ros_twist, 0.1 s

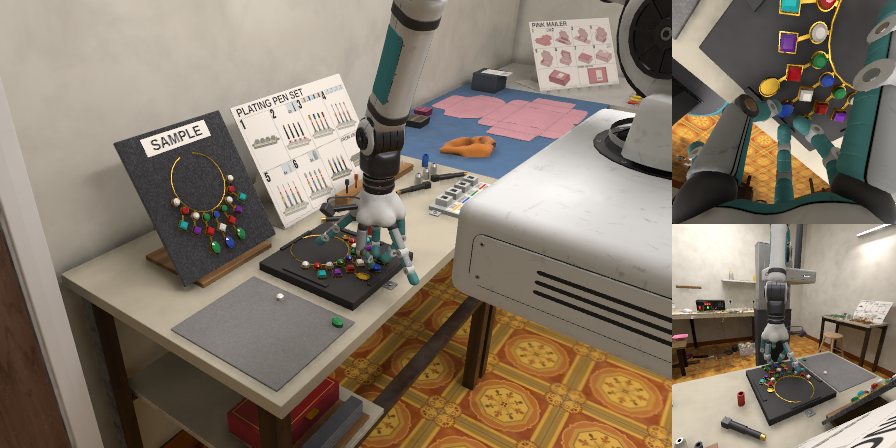R 543 -221 792, 0 0 -100, 2 -100 0, 22, tips 0 -18 147, 112 -36 130, 12 16 146, -11 15 147, -110 -36 132. Base. Camera -3 551 1371, 57 -68 -47, -77 -64 0

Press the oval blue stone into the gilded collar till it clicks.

twist: {linear: {x: 0.003, y: -0.006, z: 0.001}, angular: {x: 0.00, y: 0.00, z: -0.28}}
gripper: {position: 0.012}
thumb: {thumb_x: 0.000, thumb_y: 0.000, thumb_z: 0.000}
index: {index_x: 0.000, index_y: 0.000, index_z: 0.000}
middle: {middle_x: 0.000, middle_y: 0.000, middle_z: 0.000}
ring: {ring_x: 0.011, ring_y: -0.015, ring_z: 0.002}
little: {little_x: 0.000, little_y: 0.000, little_z: 0.000}
cmd_vel: {linear: {x: 0.000, y: 0.000}, angular: {z: 0.00}}
